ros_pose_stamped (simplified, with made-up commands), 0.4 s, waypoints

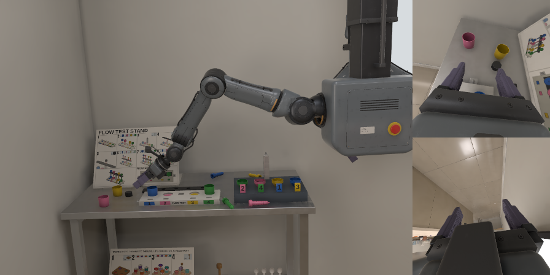R 214 -22 146, -11 -57 -81, 98 -18 0, 94. L 207 906 84, 6 80 -59, 100 -8 0, 71. Camera -1440 618 606, 98 -1 -20, -2 -100 -5
right_pose: {position: {x: 0.2136, y: -0.0224, z: 0.1462}, orientation: {x: 0.733, y: 0.608, z: -0.236, w: 0.194}}
right_gripper: {position: 0.0940}
left_pose: {position: {x: 0.2067, y: 0.9056, z: 0.0843}, orientation: {x: -0.655, y: -0.606, z: -0.330, w: 0.306}}
left_gripper: {position: 0.0712}

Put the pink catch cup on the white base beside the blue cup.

right_pose: {position: {x: 0.2137, y: -0.0223, z: 0.1463}, orientation: {x: 0.732, y: 0.609, z: -0.236, w: 0.194}}
left_pose: {position: {x: 0.1717, y: 0.9987, z: 0.0768}, orientation: {x: -0.648, y: -0.595, z: -0.351, w: 0.321}}
